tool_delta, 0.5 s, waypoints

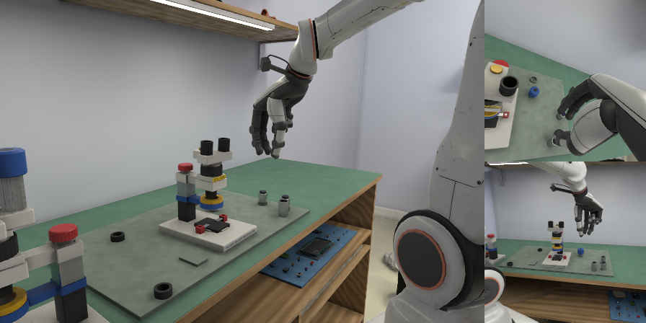R 71 153 873, -1 100 1, -45 -1 89, 32, tips 21 40 176, 34 94 178, 9 93 178, -14 57 94, -30 55 85. Base. Camera 359, 0 21 98, 100 -1 0

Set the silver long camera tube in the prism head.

R439509635502500444499t500500500i500500500l501500500 B500500500
